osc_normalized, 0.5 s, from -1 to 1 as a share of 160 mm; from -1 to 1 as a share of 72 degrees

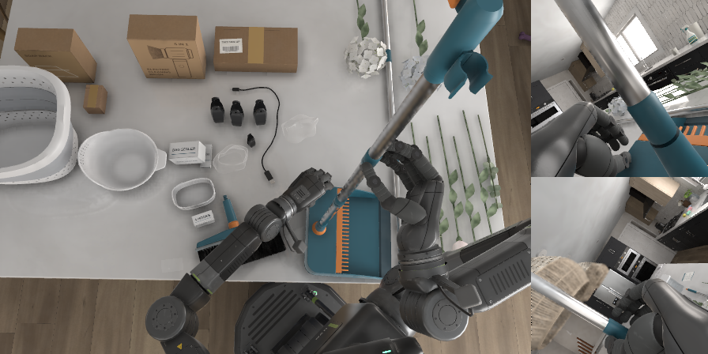R 228 -243 1595, 98 8 18, 7 -100 3, 27, tips 15 25 124, 22 67 125, 3 67 125, -13 67 121, -28 69 110. L 299 -322 1028, -11 -58 -81, 2 81 -58, 8, tips 15 -36 124, 21 -58 126, 3 -59 125, -13 -59 122, -27 -61 109. Camera 202 10 2171, 19 -20 -96, -70 -72 1

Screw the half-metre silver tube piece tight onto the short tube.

[0.011, -0.019, -0.003, -0.002, 0.001, 0.305, 0.17, -0.001, -0.041, 0.000, -0.006, 0.049, 0.000, -0.005, 0.042, 0.000, 0.000, 0.043, 0.000, 0.000, 0.045, 0.000, 0.000, 0.000, 0.000, 0.000, 0.000, 0.000, 0.60, 0.000, 0.000, 0.000, 0.000, 0.000, 0.000, 0.000, 0.000, 0.000, 0.000, 0.000, 0.000, 0.000, 0.000, 0.000]
